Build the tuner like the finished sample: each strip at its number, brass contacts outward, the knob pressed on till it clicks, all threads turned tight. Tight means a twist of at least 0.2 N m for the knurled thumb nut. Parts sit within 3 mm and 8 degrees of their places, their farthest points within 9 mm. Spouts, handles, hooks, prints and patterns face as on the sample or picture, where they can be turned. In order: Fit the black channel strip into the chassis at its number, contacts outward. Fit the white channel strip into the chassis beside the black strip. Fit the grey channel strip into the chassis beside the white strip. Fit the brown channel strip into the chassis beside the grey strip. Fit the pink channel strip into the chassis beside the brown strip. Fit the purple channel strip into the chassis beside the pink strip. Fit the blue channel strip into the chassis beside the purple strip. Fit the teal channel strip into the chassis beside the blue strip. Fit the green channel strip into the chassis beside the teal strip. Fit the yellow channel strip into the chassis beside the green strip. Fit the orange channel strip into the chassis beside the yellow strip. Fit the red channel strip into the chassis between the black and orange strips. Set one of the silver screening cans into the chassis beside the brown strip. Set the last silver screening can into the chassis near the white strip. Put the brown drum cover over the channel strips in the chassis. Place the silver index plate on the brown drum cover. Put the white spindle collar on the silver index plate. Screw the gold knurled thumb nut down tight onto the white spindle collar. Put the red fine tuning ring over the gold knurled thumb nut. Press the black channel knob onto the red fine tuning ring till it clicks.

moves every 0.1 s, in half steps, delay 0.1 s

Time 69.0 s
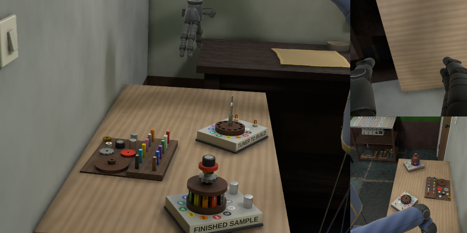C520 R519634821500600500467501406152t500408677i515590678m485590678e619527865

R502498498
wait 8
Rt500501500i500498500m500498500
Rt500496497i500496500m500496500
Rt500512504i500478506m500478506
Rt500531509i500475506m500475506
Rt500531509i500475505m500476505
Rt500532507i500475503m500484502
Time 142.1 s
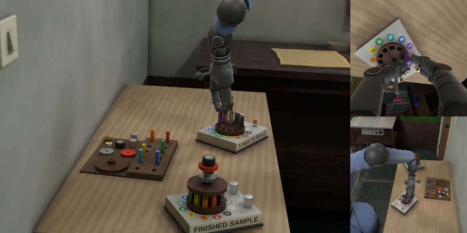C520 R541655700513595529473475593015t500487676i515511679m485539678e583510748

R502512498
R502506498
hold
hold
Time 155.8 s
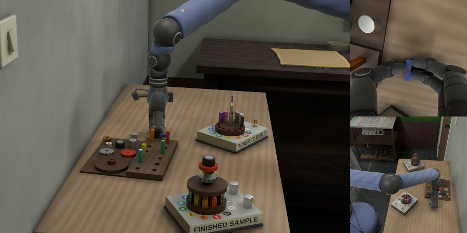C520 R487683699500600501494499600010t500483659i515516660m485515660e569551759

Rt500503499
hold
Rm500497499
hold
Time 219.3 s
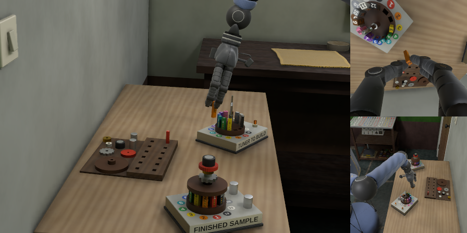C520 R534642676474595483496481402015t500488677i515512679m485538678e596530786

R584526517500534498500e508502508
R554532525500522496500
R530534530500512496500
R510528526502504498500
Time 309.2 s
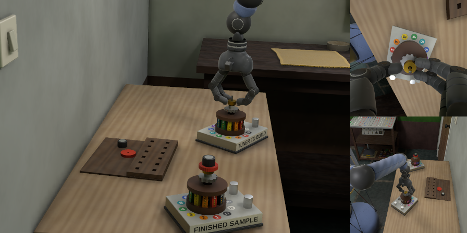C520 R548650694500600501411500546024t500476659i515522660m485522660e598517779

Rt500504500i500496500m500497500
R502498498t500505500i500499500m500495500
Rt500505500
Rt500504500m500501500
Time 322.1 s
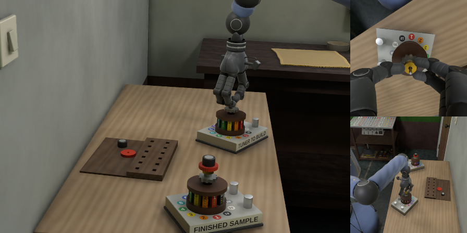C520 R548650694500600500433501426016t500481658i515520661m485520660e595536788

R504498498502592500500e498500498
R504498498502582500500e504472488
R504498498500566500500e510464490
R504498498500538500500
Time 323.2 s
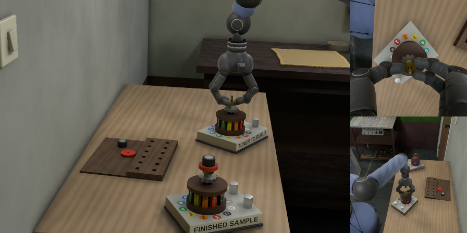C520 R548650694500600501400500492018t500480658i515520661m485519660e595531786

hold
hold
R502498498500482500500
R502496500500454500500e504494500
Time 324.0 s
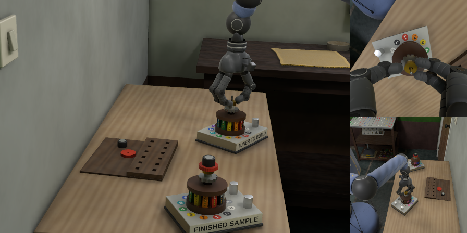C520 R548650695500600501415501447023t500477658i515523661m485522660e596529785

R500498500500404500500
R500496498500406500500
R500496498500406500500e502490496
R498496498500404500500
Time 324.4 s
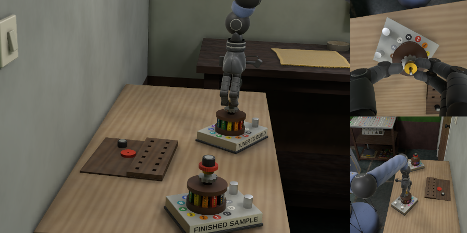C520 R547650695501600500481501402023t500477658i515523660m485522660e596527785

R498496498500404502500e502490492
R500498498500406502500
R500498498500406500500e502488494
R500498496500406500500
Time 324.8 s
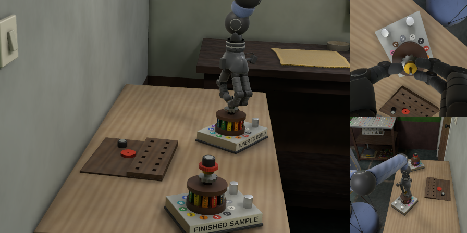C520 R547650695500600501550500414023t500477658i515523660m485522660e597524783

R500496494500406500500e502488492
R502496496500404500500
R502496496500404500500e502488492
R502498496500406500500
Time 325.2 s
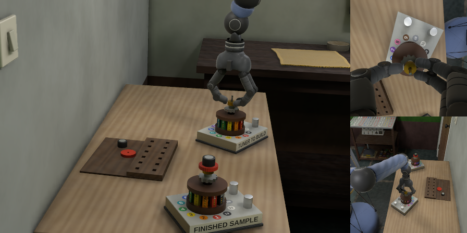C520 R546650694501600501595500469023t500477658i515523660m485522660e597520781

R502498494500406500500e502486494
R502496496500406500500
R502496496500404502500e504486492
R504498496500406500500
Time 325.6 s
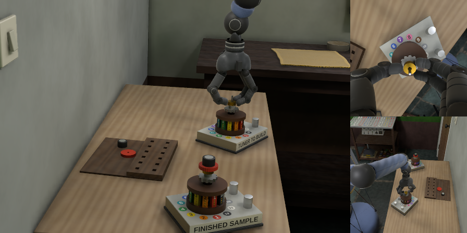C520 R546650694501600501592499539023t500477658i515523660m485522660e598517778

R504498496500404500500e502488492
R502496496500406500500
R504496496500406500500e504486492
R506498496500406500500
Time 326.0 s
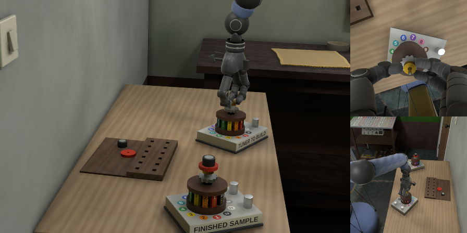C520 R547650693500600501543499590023t500477658i515523660m485522660e598513776

R506498498500406500500e506486494
R504498498500406500500
R504496498500406500500e506486494
R504498500500404500500
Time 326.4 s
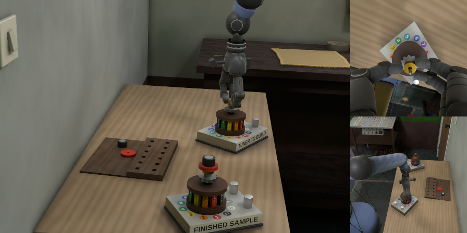C520 R547650693500600501473499596023t500477658i515523660m485522660e599509773

R504496500500406500500e504488494
R504496500500414500500e498514514
R504498500500428500500e488550538
R502500502500454500500e488550536
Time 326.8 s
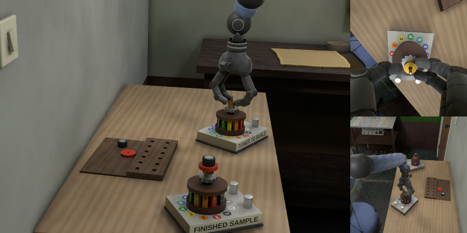C520 R548650694500600501418499558023t500477658i515523660m485522660e600508773

R500498500500482500500
hold
hold
hold
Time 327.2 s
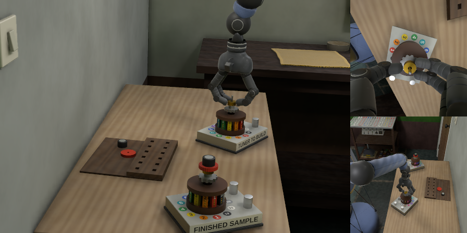C520 R548650694500600501411500546023t500477658i515523660m485522660e599513777

hold
Rt500505500i500495500m500495499
hold
Ri500495500m500495500
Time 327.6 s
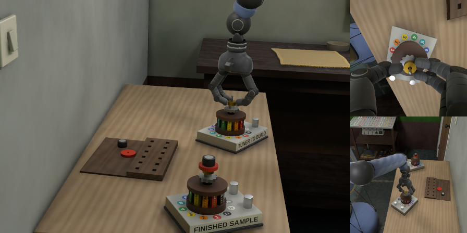C520 R548650694500600501411500546019t500479658i515521660m485520660e599513777

Rt500499500i500499500m500499500
Rt500502498i500497498m500498499
Rt500505496i500495497m500495497
R502498498500510500500t500507496i500494497m500494497
R502498496500538500500e490540522
R502496496500564500500t500507497i500493497m500494497
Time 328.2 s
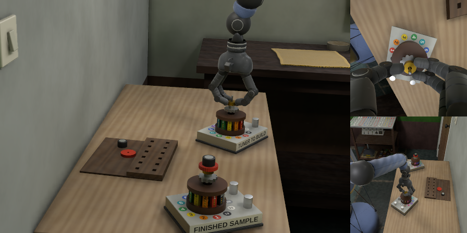C520 R548650694500600501412500547017t500480658i515520660m485518660e599514777

R500496496500582500500
R500498496500592500500
R500498496500596500500
R500496498500596500500
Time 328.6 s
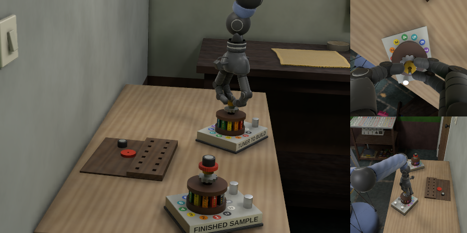C520 R548650694500600501446499584016t500480658i515519660m485518660e597521781

R498496498500596500500e496518508
R498498498500594500500
R498498500500594500500
R498496500500592500500e498516508
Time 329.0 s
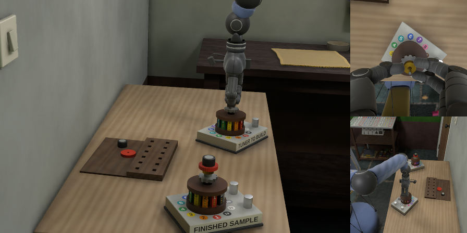C520 R547650693500600501524499597016t500480658i515519660m485518660e596525782

R498498500500588500500e500506504
R498498502500590500500e502498500
R498498502500592500500
R498496502500594502500e500512508
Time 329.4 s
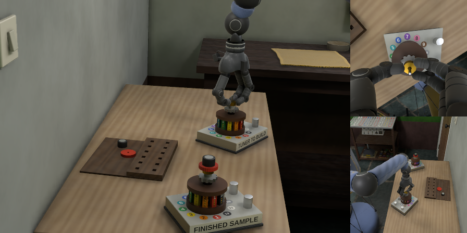C520 R547650693501600501580499559016t500480658i515519660m485518660e595526783

R500496504500596502500
R500498504500596500500
R500498504500596500500e500516510
R502498504500594500500
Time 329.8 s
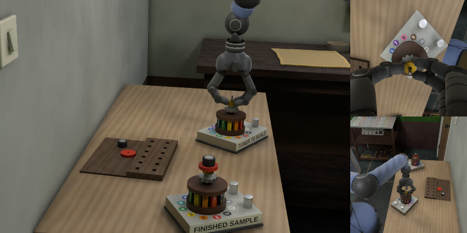C520 R546650694500600501600500500016t500480658i515519660m485519660e595529784

R502498504500596500500
R504498504500596500500e500516510
R504498504502596500500
R504498504502596500500e498514506
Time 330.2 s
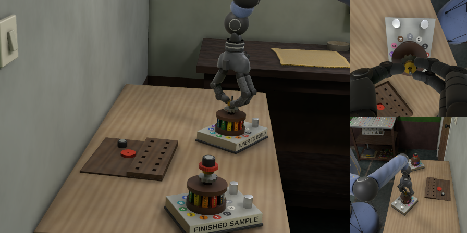C520 R546650694500600500569500428016t500481658i515520660m485519660e595532786

R506498502500594500500
R506498502500594500500e500516508
R506498502500596500500
R506498500502596500500e500512510
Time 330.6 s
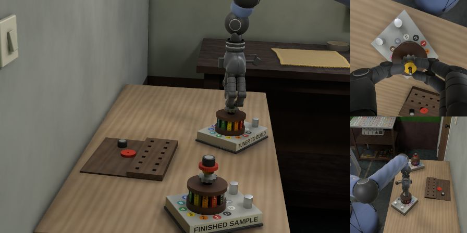C520 R547650695501600500504500400016t500481658i515520660m485519660e595534787

R506498500502596500500
R506498500502596500500e498514506
R506498500500594502500
R506498498500596502500e500514506
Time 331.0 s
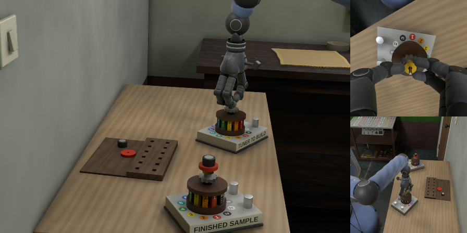C520 R547650695501600501437501423016t500481658i515520660m485519660e594537788

R504498498500590500500e500496498
R504498496500580498500e506464486
R504498498500562500500e508464486
R504498498500532500500
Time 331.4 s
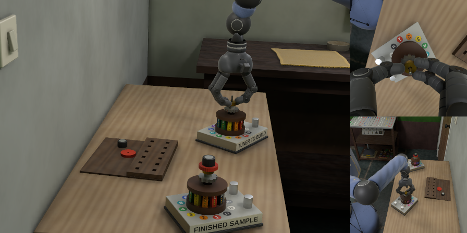C520 R548651694500600500402500479016t500481658i515520660m485519660e595534787

hold
Rt500505498i500491496m500493497
hold
Rt500503499i500495498m500496499
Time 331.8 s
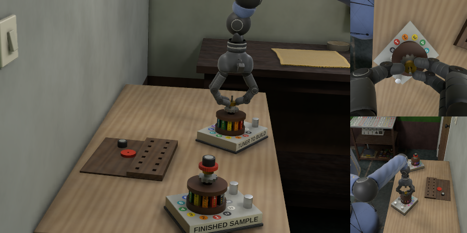C520 R548650694500600500400500493017t500480658i515520660m485519660e595532786

Rt500501500i500499500m500499500
Rt500499500i500501500m500501500
Rt500498500i500503500m500503500
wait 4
R502496498502490500500t500499500i500499500
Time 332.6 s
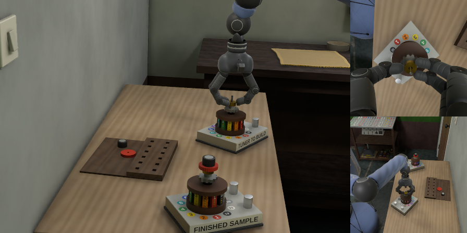C520 R548651694500600500400500493021t500478658i515523660m485521660e595532786

R500496500502462500500t500498500
R500496500500436500500e504494502
R502498500500418500500
R502498500500408500500e504492500
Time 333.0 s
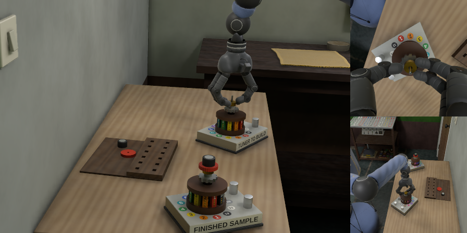C520 R548650695500600501409501460023t500477658i515523661m485521660e595531786

R500498500500406500500
R500496500500404500500i500499499e504490498
R500496498500404500500
R500496498500406500500e504490496
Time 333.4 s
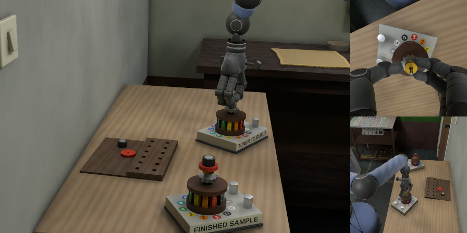C520 R547650695500600501458501409023t500477658i515523660m485522660e596528785

R500498498500406500500
R498498498500406500500e502490496
R498496498500404500500
R500496496500404500500e502488494
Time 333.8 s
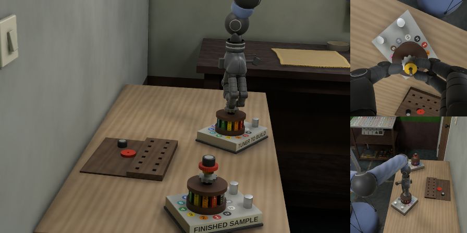C520 R547651695501600501528500404023t500477658i515522660m485522660e596525783

R500498496500406500500
R500498496500406500500e502488494
R500496496500404500500
R502496496500404502500e502488492
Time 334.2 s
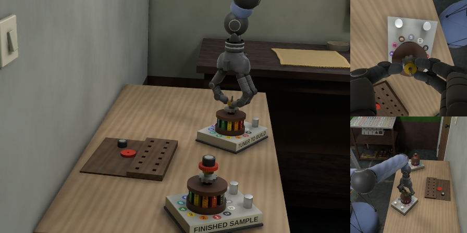C520 R546651695501600501585500447023t500477658i515522660m485522660e597522781

R502498496500406502500
R502498496500406500500e502488494
R502498496500404500500
R502496496500404500500e504486492
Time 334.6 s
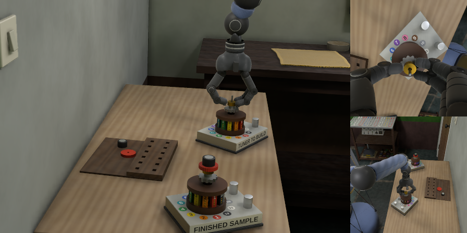C520 R546651694500600501599500517023t500477658i515522660m485522660e597519779

R504496496500406500500
R504496494500406500500e502486492
R504498496500406500500
R504498496500404500500e504486492
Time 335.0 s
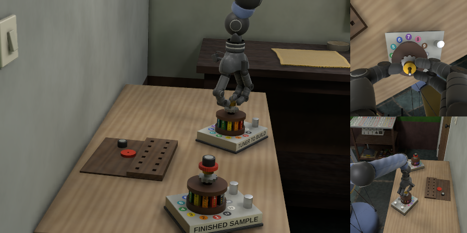C520 R547650693500600501563499578023t500477658i515522660m485522660e598515777

R504498498500404500500
R504496498500406500500e504486492
R506496498500406500500
R506496498500404500500e506486492
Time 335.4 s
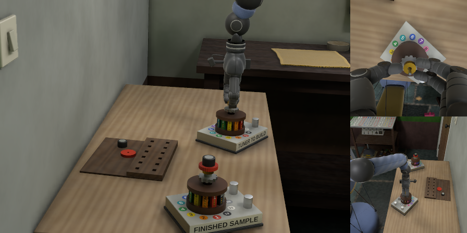C520 R547651693500600501496499600023t500477658i515522660m485522660e599511774

R504498498500404500500
R504498500500406500500e504488492
R504496500500412500500e500506508
R504496500500422500500e490542532
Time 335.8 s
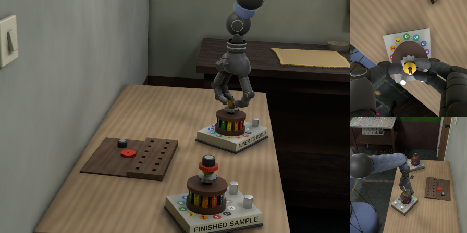C520 R548650694500600501431499572023t500477658i515522660m485522660e600508772

R502498500500444500500e488554538
R500500500500474500500
R502498498
hold
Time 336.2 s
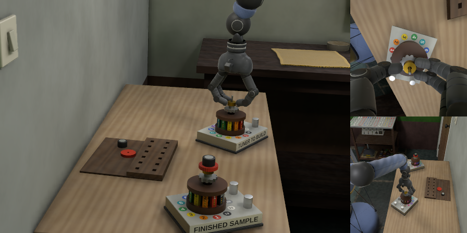C520 R548651694500600501411500546023t500477658i515522660m485522660e599515777

hold
hold
Rt500504500i500496500m500496500
Rt500505500m500495500
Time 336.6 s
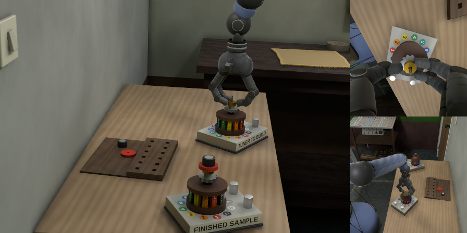C520 R548650694500600501411500546023t500477658i515522660m485522660e599514777

Ri500496500m500495500
Rt500499500i500499500m500499500
Rt500501499i500498499m500498499
Rt500504497i500495498m500496498
R502498498500504500500t500507496i500494497m500494497
R502498496500528500500
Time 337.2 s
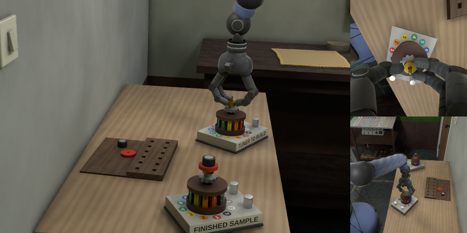C520 R548650694500600501411500546017t500479658i515520660m485518660e599514777

R502498496500556500500t500507497i500493497m500494497e490536520
R502496496500574500500e486552528
R500498496500582500500
R500498496500586500500
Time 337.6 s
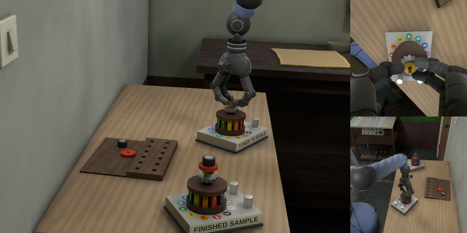C520 R548650694500600501434500575016t500480658i515520660m485518660e597520780

R500496496500590500500e496518508
R498498498500594500500
R498498498500594500500
R498498500500596500500e496518508
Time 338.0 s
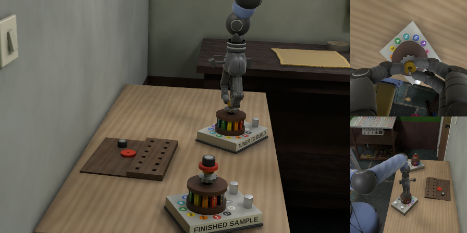C520 R547651693500600500495500600016t500480658i515520660m485518660e596524782

R498498500500594500500
R498498500500592500500e500502500
R498498502500590500500
R498498502500590500500e500508504
